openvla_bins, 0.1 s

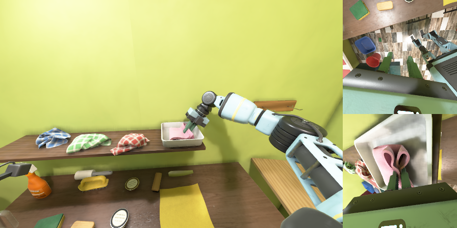R 81 95 616, -54 79 28, 84 48 25, 9. L -332 269 211, 0 93 37, 92 14 -36, 41. Base. Head -22 22. Camera 646, 0 -93 -38

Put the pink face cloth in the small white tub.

127 127 128 128 129 127 69 128 128 128 128 128 128 94 128 128 128 128 128
